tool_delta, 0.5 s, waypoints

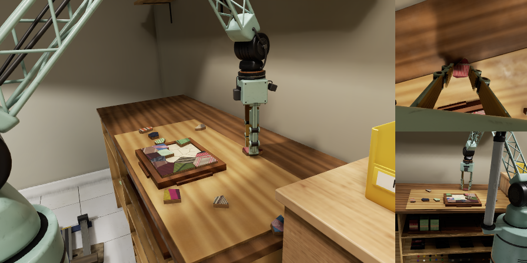R 169 389 922, 0 100 0, 2 0 -100, 50. Base. Camera 1230, -2 33 94, 100 7 0

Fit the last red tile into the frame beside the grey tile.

R494502475500500504490 B500500500
